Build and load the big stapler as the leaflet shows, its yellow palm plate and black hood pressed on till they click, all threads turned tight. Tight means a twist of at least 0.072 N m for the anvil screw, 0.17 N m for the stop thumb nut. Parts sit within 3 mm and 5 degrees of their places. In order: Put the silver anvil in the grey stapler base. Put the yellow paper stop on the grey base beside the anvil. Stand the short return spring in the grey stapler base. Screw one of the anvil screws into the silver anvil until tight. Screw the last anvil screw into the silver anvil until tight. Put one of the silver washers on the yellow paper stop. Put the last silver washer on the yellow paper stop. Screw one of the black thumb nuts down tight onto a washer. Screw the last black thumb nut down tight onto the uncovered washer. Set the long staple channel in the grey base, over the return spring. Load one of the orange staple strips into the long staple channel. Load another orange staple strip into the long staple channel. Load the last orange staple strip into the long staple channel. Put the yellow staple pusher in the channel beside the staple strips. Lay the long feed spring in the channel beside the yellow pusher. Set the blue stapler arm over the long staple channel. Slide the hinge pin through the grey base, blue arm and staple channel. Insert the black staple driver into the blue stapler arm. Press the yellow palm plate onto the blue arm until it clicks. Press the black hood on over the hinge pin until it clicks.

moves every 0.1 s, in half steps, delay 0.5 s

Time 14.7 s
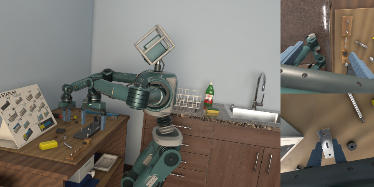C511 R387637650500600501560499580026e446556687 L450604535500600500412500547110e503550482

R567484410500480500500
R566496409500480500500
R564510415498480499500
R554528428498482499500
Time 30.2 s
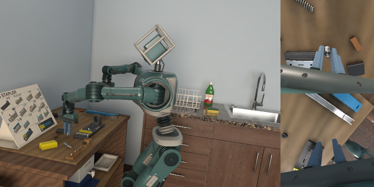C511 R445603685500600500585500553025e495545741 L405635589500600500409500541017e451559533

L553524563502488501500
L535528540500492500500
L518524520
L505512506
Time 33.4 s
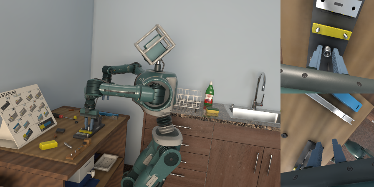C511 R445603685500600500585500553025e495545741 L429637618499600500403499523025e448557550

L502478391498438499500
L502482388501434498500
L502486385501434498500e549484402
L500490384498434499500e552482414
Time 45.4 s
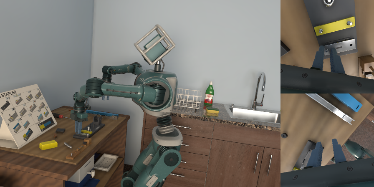C511 R445603685500600500585500553025e495545741 L417637597498600499582501443016e451554536

hold
L500500500500500500500
hold
hold
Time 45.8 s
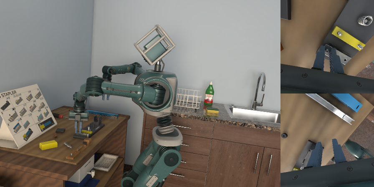C511 R445603685500600500585500553025e495545741 L417637597499600499599501516010e451553537

L500500500500546500500
L500500500500592500500
L500500500501608498500
L500500500501610498500
L500500500500612500500
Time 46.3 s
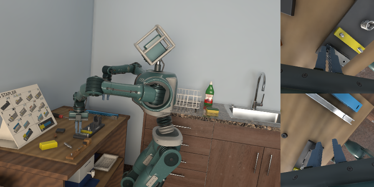C511 R445603685500600500585500553025e495545741 L417637597499600499598501520008e451553537

L500500500500610500500e500502500
L500500500500610500500
L500500500500610500500
L500500500500610500500
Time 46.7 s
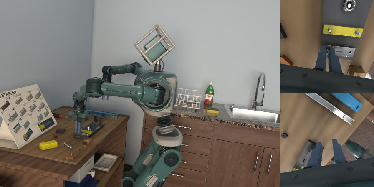C511 R445603685500600500585500553025e495545741 L417637597500600499590500456008e451554536

L500500500500610500500
L500500500500610500500
L500500500500610500500e500500500
L500498500501610498500
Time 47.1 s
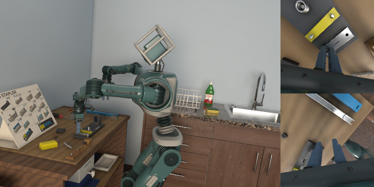C511 R445603685500600500585500553025e495545741 L417637597500600499528499404008e451555536

L500498500501610498500
L500498500500610500500
L500498500500610500500
L500498500500612500500e500500500
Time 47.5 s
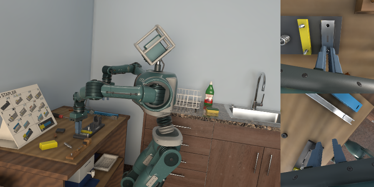C511 R445603685500600500585500553025e495545741 L417637597499600499448499415008e451557535

L500498500500612500500
L500498500501610498500
L500498500501610498500
L500498500500610500500e500498500
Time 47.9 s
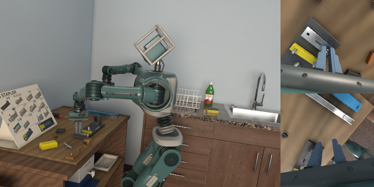C511 R445603685500600500585500553025e495546741 L417637597499600499402499481008e451558535

L500498500500610500500
L500498500500610500500
L500498500500610500500
L500498500500612500500
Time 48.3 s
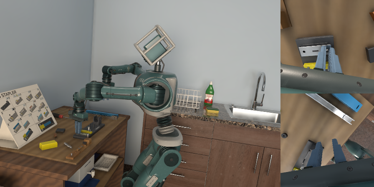C511 R445603685500600500585500553025e495546741 L417637597500600499420500560008e451559535

L500498500500610500500
L500498500500610500500e502496501
L500498500500604500500
L500498500500564500500
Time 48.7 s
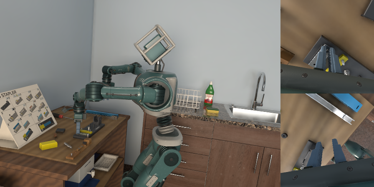C511 R445603685500600500585500553025e495545741 L417637597500600499491501600008e451559534

L500498500500522500510
L500498500500504500508
hold
hold
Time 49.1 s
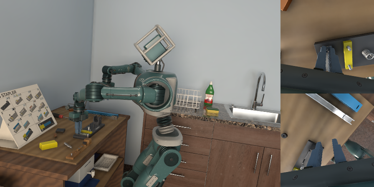C511 R445604685501600500585500553025e495545741 L417637597499600499567501574008e451560534

hold
hold
L500500500500454500500
L500500500500406500500
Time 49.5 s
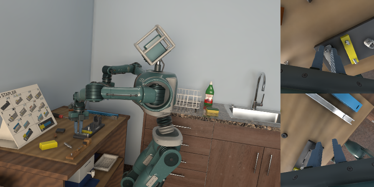C511 R445603685500600500585500553025e495546741 L417637597499600499580501560016e451559534

L500500500500390500500
L500500500500390500500
L500500500500390500500e500496500
L502500501500390500500
L500500500500390500500
Re501500498 L500502500500390500500e499494502
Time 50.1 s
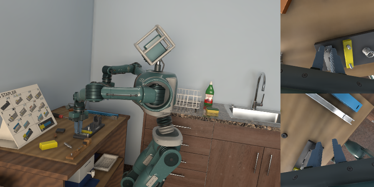C511 R445603685500600500585500553025e495546741 L417637597499600499555501583016e451559534

L500500500500390500500
L500500500500390500500
L500498500500390500500
L500500500500388500500
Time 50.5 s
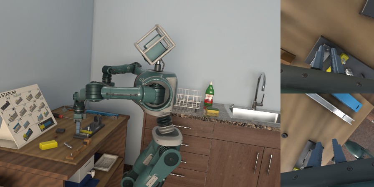C511 R445603685500600500585500553025e495545741 L417637597499600499476501597016e451559534

L500500500500390500500
L500500500499390502500
L501500498499390502500e500492500
Re500504503 L500500500500390500500
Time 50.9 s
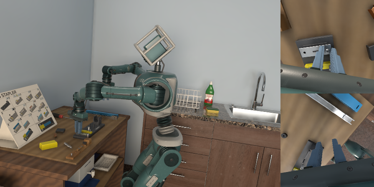C511 R445603685501600500585500553025e495545741 L417637597500600499412500547016e451558535

L500502500500390500500e499492504
L500502500500390500500
L500498500500390500500
L501500498500390500500
